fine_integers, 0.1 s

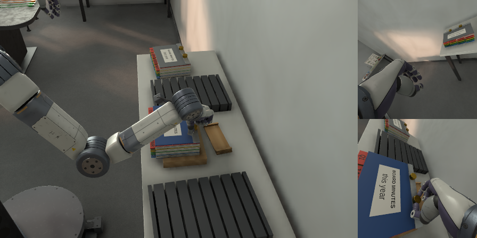R 511 -518 97, 3 1 -100, 95 30 3, 10, tips 17 29 106, 18 63 107, 7 43 73, -10 40 65, -21 39 59. L 500 290 283, 17 0 -99, -99 0 -17, 10, tips 15 -35 124, 21 -59 126, 4 -60 125, -12 -60 121, -28 -62 109. Base. Camera -105 -1003 818, 56 51 -65, 68 -74 0
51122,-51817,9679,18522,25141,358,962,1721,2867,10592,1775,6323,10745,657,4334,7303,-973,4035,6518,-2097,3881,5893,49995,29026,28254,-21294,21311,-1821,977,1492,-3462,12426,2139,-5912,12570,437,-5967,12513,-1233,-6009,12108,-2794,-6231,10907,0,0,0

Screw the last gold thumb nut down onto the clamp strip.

51025,-51825,9708,18596,25113,384,0,1826,3858,10241,1978,5373,10226,657,4334,7003,-973,4035,6217,-1997,3881,5593,49924,29041,28285,-21283,21298,-1820,1012,1502,-3433,12434,2142,-5929,12576,439,-5983,12521,-1237,-6043,12122,-2829,-6276,10927,1,5,-1
